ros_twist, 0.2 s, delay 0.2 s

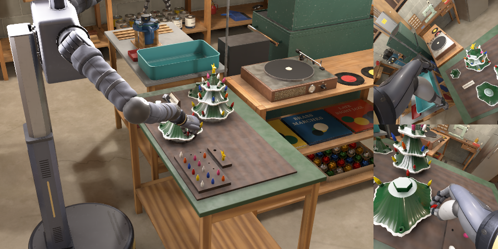R 509 -199 880, 0 35 -94, 100 6 2, 4, tips 15 38 125, 24 56 125, 6 56 125, -10 42 57, -22 42 52. L 521 241 1308, 0 0 -100, -100 0 0, 96, tips 15 12 123, 21 -106 124, 4 -106 125, -13 -107 122, -28 -104 102. Base. Camera -143 -1928 2037, 30 80 -52, 94 -35 -1

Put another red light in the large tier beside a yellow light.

right_twist: {linear: {x: 0.003, y: 0.007, z: -0.014}, angular: {x: 0.00, y: 0.00, z: 0.00}}
right_gripper: {position: 0.000}
right_thumb: {thumb_x: 0.000, thumb_y: 0.000, thumb_z: 0.000}
right_index: {index_x: 0.000, index_y: 0.000, index_z: 0.000}
right_middle: {middle_x: 0.000, middle_y: 0.000, middle_z: 0.000}
right_ring: {ring_x: 0.000, ring_y: 0.000, ring_z: 0.000}
right_little: {little_x: 0.000, little_y: 0.000, little_z: 0.000}
left_twist: {linear: {x: 0.000, y: 0.000, z: 0.000}, angular: {x: 0.00, y: 0.00, z: 0.00}}
left_gripper: {position: 0.096}
left_thumb: {thumb_x: 0.000, thumb_y: 0.000, thumb_z: 0.000}
left_index: {index_x: 0.000, index_y: 0.000, index_z: 0.000}
left_middle: {middle_x: 0.000, middle_y: 0.000, middle_z: 0.000}
left_ring: {ring_x: 0.000, ring_y: 0.000, ring_z: 0.000}
left_little: {little_x: 0.000, little_y: 0.000, little_z: 0.000}
cmd_vel: {linear: {x: 0.000, y: 0.000}, angular: {z: 0.00}}
